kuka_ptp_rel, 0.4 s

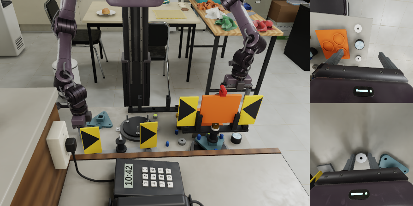R joints -4 18 -13 75 -38 -61 -40, 369 -237 15, 0 0 -100, -100 1 0, 40. L joints -31 50 10 93 -64 -35 70, 265 453 113, 0 0 -100, 0 100 0, 110. Torso joints 931. Base. Camera 1193 -2 764, -81 7 -58, 7 100 3

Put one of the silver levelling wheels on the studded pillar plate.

R: PTP_REL {A1 -0.09, A2 0.07, A3 -0.07, A4 0.65, A5 -0.69, A6 -0.53, A7 -0.12}
R: GRIP(0.0)
